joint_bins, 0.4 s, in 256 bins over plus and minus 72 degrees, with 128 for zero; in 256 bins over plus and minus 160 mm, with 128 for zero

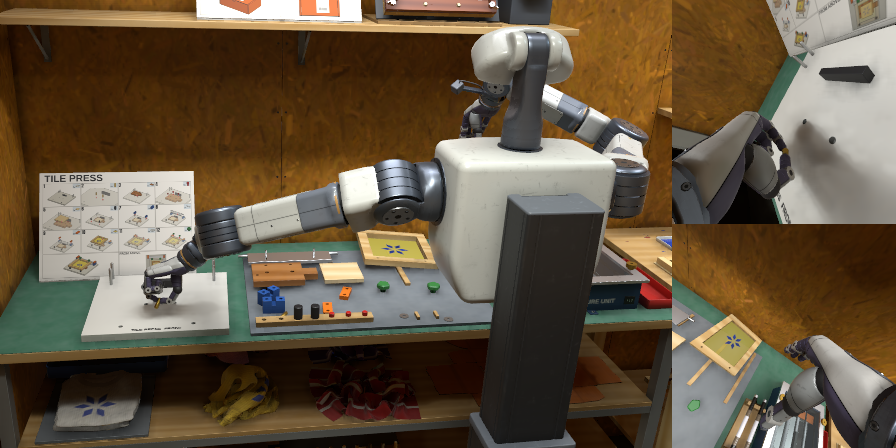R joints 91 33 -67 97 -119 94 -124, 613 -125 405, 0 0 -100, 100 0 0, 96, tips 15 -12 123, 21 106 124, 4 106 125, -13 107 122, -28 104 102. L joints 37 68 -60 70 27 -69 83, 470 696 47, -19 25 -95, -39 -91 -16, 0, tips 18 -35 106, 19 -55 108, 7 -44 65, -10 -42 58, -22 -42 52. Torso joints 821. Base. Camera -1130 549 869, 92 -17 -36, -17 -99 4

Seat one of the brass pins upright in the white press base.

128 128 128 128 128 128 128 255 128 128 128 128 128 128 128 128 128 128 128 128 128 128 128 125 131 129 126 132 145 150 2 128 128 128 128 128 128 128 128 128 128 128 128 128 128 128 128 128 128 128
